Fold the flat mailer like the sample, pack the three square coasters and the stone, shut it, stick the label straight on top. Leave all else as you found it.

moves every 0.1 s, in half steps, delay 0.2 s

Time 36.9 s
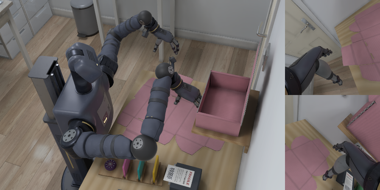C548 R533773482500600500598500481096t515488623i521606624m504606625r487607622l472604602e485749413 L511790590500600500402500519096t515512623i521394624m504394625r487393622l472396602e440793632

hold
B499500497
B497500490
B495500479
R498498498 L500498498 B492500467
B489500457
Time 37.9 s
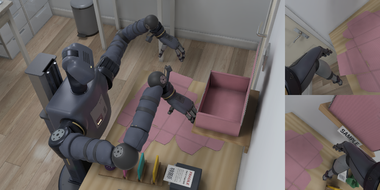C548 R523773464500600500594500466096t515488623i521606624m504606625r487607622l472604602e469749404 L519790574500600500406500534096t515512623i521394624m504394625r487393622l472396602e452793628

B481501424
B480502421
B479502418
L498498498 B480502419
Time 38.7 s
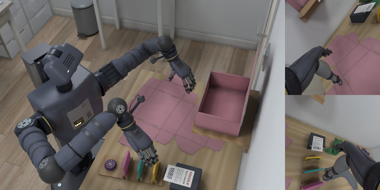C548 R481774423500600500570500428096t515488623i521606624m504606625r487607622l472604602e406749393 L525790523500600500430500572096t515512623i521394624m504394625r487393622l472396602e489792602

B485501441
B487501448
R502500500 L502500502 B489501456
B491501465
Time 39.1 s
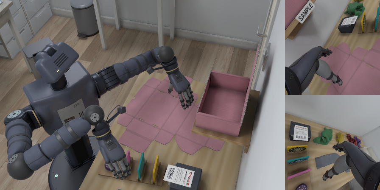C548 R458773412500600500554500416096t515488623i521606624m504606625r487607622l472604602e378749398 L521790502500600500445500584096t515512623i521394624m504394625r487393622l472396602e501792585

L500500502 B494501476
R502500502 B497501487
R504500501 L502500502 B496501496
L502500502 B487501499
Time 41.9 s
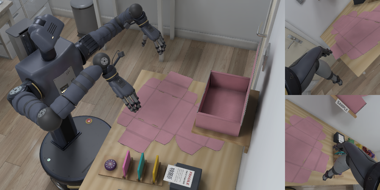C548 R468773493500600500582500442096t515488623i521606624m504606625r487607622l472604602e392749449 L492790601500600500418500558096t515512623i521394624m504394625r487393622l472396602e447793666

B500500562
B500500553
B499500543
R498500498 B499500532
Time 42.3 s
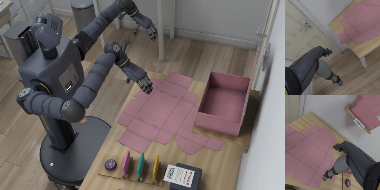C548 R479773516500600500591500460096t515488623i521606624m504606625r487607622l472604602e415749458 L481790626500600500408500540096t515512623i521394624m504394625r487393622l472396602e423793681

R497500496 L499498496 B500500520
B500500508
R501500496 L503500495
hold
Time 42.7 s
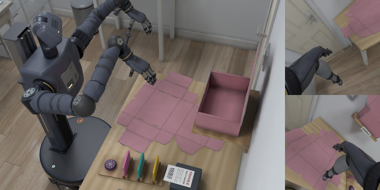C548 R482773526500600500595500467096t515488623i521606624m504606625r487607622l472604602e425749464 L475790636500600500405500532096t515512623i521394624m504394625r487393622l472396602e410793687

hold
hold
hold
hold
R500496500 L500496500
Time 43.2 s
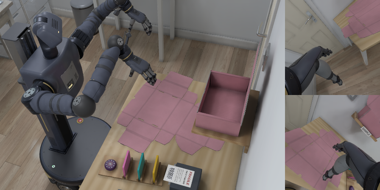C548 R482773526500600500595500467096t515488623i521606624m504606625r487607622l472604602e425749464 L475790635500600500405500533096t515512623i521394624m504394625r487393622l472396602e411793687

R500488500e500488500 L500488500e500488500
R500476500e500474500 L500476500e500476500
R498464500e500464500 L498462498e500464500
R498454500e500458500 L498452498e502456500
R500446500e498452502 L500446500e504450499
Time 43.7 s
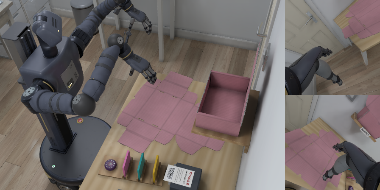C548 R482771526500600500595500467096t515488623i521606624m504606625r487607622l472604602e425746464 L476787635500600500405500533096t515512623i521394624m504394625r487393622l472396602e411790687

R500452500e498454502 L500452500e502454500
R500458500e500460500 L500460500e502460500
R500460500e500460500 L500460500e500460500
R500462498e500460498 L500460500e498462500
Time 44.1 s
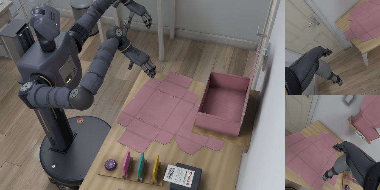C548 R482760526500600500595500467096t515488623i521606624m504606625r487607622l472604602e424736464 L475776635500600500405500533096t515512623i521394624m504394625r487393622l472396602e412780687

R498460498e500460498 L498460500e498460500
R500458500e500460500 L498460500e500460500
R500462500e500462500 L500462500e500462500
R500464500e500462500 L500462500e500462500
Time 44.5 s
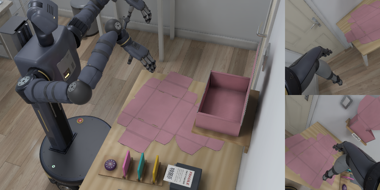C548 R482752525500600500595500467096t515488623i521606624m504606625r487607622l472604602e424728464 L475768635500600500405500533096t515512623i521394624m504394625r487393622l472396602e411772687

R500462500e500462500 L500462500e500462500
R500460500e500462500 L500462498e500462500
R498462500e500462500 L500462498e500462500
R500462500e500462500 L500462500e500462500
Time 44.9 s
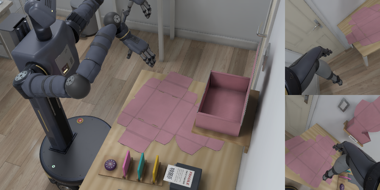C548 R482743526500600500595500467096t515488623i521606624m504606625r487607622l472604602e424719464 L475760635500600500405500533096t515512623i521394624m504394625r487393622l472396602e411764687

R500466498e500464498 L500464500e498464500
R500472500e501468496 L500472500e494468501
R500486500e502480498 L498486500e492480499
hold
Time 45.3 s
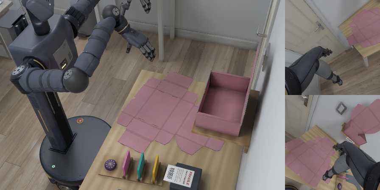C548 R482735526500600500595500467096t515488623i521606624m504606625r487607622l472604602e424711464 L476751635500600500405500533096t515512623i521394624m504394625r487393622l472396602e411755687

hold
L502498500
hold
hold
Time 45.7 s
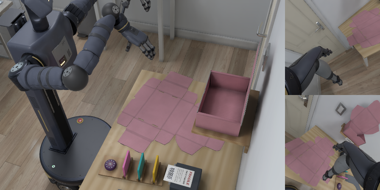C548 R482734526500600500595500467096t515488623i521606624m504606625r487607622l472604602e425709464 L475750635500600500405500533096t515512623i521394624m504394625r487393622l472396602e410753687

Lm500502500
Li498500500m500519499r500511501l500502501
Li496500500m500544485r500542494l502524507
Li495500500m501555462r502564467l506554496
Lm502542456r503551448l507561468
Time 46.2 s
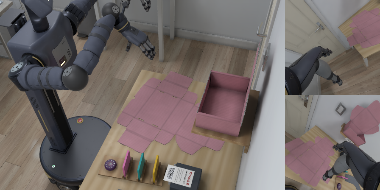C548 R482734526500600500595500467096t515488623i521606624m504606625r487607622l472604602e425709464 L475750635500600500405500533096t515512623i521394624m504399625r487395622l472396603e410753687

Li498500500m502518469r502524456l504538454
Lm501504487r501504479l502512463
Lm501501494l500500483
Lm500500495r500499495l501500494
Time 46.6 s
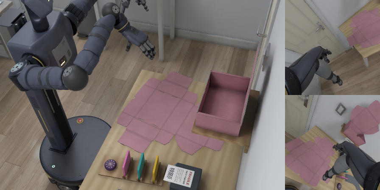C548 R482733526500600500595500467096t515488623i521606624m504606625r487607622l472604602e425709464 L475750635500600500405500533071t515512623i516396624m506456582r490460575l478462577e411753687

Rm500498500
Ri498500500m500481499r500489501l500498501 Lr500500498
Ri496500500m500456485r500458494l502476507 Lr500500499
Ri495500500m502445462r502437467l506446496
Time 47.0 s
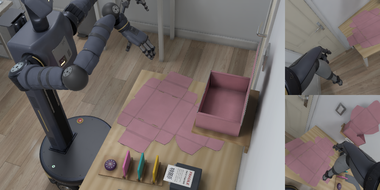C548 R482733526500600500595500467096t515488623i521606624m504606625r487607622l472604602e425709464 L475750635500600500405500533072t515512623i516394624m506456575r490460567l479461560e411753687

Rm502458456r503449447l507439468
Ri498500500m502482468r502476456l504462454
Rr501496479l502488463
Rm500499494l500500483
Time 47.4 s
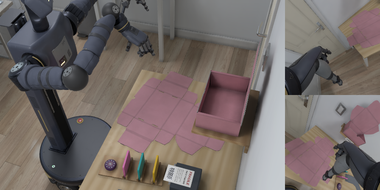C548 R482733526500600500595500467074t515488623i516605624m505548591r489543591l477550598e425709464 L475750635500600500405500533072t515512623i516394624m506456574r490460566l479461559e411753687

Rt500501500i500499500m500500496r500501495l501500494 Lt500499500i500501500
Rt500509501i500491501 L504512485500510500500t500491502i500509502
Rt500513501i500488501 L513530464498524500500t500488501i500512501
Rt500514499i499485495 L518542451498534498500t500486499i499515496
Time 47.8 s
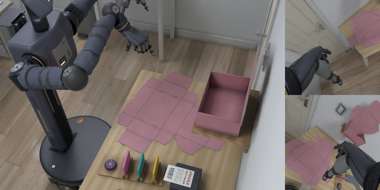C548 R482733526500600500595500467071t515488623i516605624m506544576r490540569l479538560e425709464 L475750635500600500405500533071t515512623i516395624m506456574r490460566l479461559e411753687

Rt500512493i500486489 L519546447498538498500t500489495i500512492
Rt500513486i501486483 L519546447498538498500t500489489i501514483
Rt501511485i500496493 L521544449498536498500t500488484i500507490
Rt500505491i500497493 L519544449496536499500t500494491i500503493
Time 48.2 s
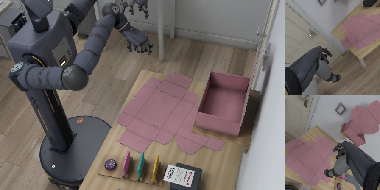C548 R482733526500600500595500467045t515505622i515586620m506544575r490540566l479539559e425709464 L479758626500600499415501553047t515496623i515413621m506456574r490460566l479461559e411752687

Rt500503497i500499499 L519546447496536499500t500495493i500501497
Rt500507499i501491497m500500497r500500498l500501499 L519546447498538498500t500496500i501505499m500500499r500500499
Rt500504499i500497499m500500499r500500499l500501500 L521544449498538498500t500499497i500501498m500501500
Rt500508498i501493498m500500497r500500497l500501498 L521544447496536499500t500495500i501505498m500500499r500500498l500499499
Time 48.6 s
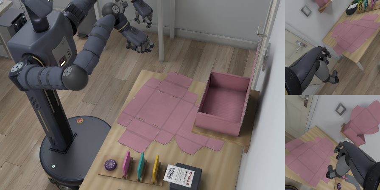C548 R482733526500600500595500467032t516515609i516578609m506544575r490540566l479539559e425709464 L483767615500600497432502573032t516486610i516421609m506456574r490460566l479461559e415748687

Rt500497498i500504499m500500502r500500501l500500501 L519546447496536499500t500500498i500499499m500500501r500499500l500499500
Rt500496499 L519546449498536498500t500501499i500498500r500500501
Rm500500502 L519544449498538498500r500500501l500500501
L521544447496538499500e560444466
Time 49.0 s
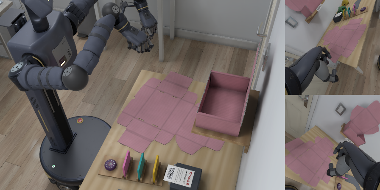C548 R482733526500600500595500467022t516521607i517573607m506544572r490540564l479540558e425709464 L488777604500600496455504589026t516481608i517425607m506456574r490460565l479461559e424740684

L521544447496536499500e565438455
L521544449497536496500e567446446
L519544449497538496500e570460438
L519546449498538498500
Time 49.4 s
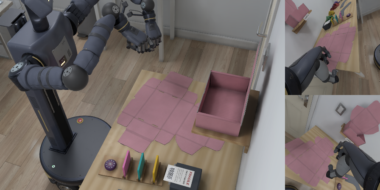C548 R482733526500600500595500467030t516516607i516578607m506544574r490540566l479539560e425709464 L492787593499600494481506598030t516484607i516422608m506456575r490460566l479461560e438728677

L521546449498536498500
L521546447498536498500e565508431
L519544447496538499500e563494417
L513532460498528498500e547482427
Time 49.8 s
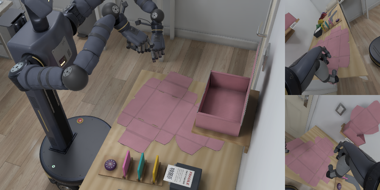C548 R482733526500600500595500467030t516516607i516578607m506544574r490540566l478539560e425709464 L497797582498600493509507599030t516484607i516422608m506456575r490460566l479461560e453723663

L506514481500512498500e519488465
Le503496494
hold
hold
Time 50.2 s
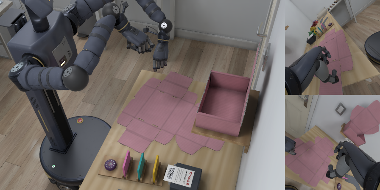C548 R482734525500600500595500467030t516516607i516578607m506544574r490540566l479539560e425709464 L500804573497600492528508596030t516484607i516422608m506456575r490460566l479461560e463721650

hold
hold
R499500496
hold
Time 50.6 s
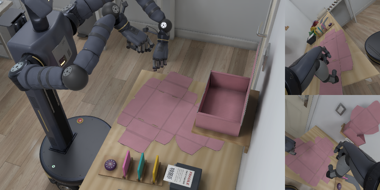C548 R482733526500600500595500467030t516516607i516578607m506544574r490540566l478539560e425709464 L500803574497600492527508596030t516484607i516422608m506456575r490460566l479461560e463721650

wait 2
R500500500
R498502502502500500500
R497506508506498501500 L500500500
R496510517515496504500
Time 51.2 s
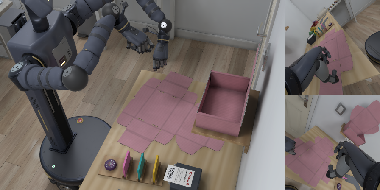C548 R482734525500600500595500467030t516516607i516578607m506544574r490540566l479539560e425709463 L500803574497600492527508596030t516484607i516422608m506456575r490460566l479461560e463721650

R494514527523496507500e501514492
R488520534530494510500e498516486
R484520543536494511500e500524484
R479518551544494514500e500528482
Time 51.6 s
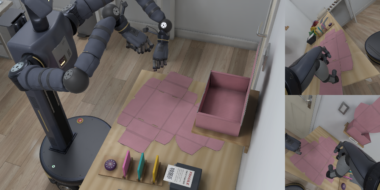C548 R481736529497599510595506470030t516516607i516578607m506544574r490540566l479539560e425711462 L500803574497600492527508596030t516484607i516422608m506456575r490460566l479461560e463721650

R474514560553494519500e499534480
R470506563562496522500e499544476
R464494565566500527500e496548474
R460480564573502532500e495548475
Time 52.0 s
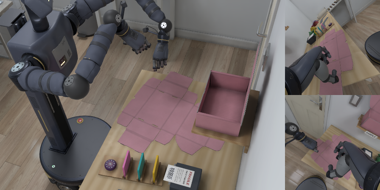C548 R476739541485591540595525479030t516516607i516578607m506544574r490540566l479539560e425717459 L500803574497600492527508596030t516484607i516422608m506456575r490460566l479461560e463721650

R457462558578504538500e492554473
R460444548585506543500e488560469
R466428535588510551500e486562472
R476414515590512556500e482566470
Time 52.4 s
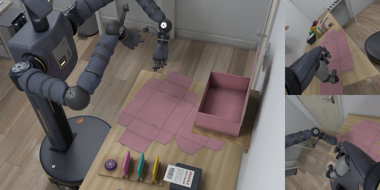C548 R467734556469554579585552498030t516516607i516578607m506544574r490540566l479539560e424727454 L500803574497600492527508596030t516484607i516422608m506456575r490460566l479461560e463721650

R487404494593514562500e480566474
R502402471594514568500e474568473
R517406449593514574500e475568479
R533414429591514576500e474568483
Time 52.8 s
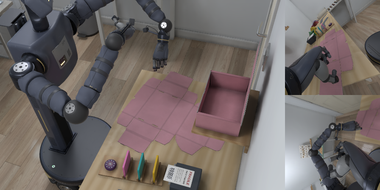C548 R462713561470482594560572534030t516516607i516578607m506544574r490540566l479539560e420740447 L500803574497600492527508596030t516484607i516422608m506456575r490460566l479461560e463721650

R543434415591512576500e472570486
R550454406589512577500e472562490
R556480404585512577500e473562494
R556506406579510578500
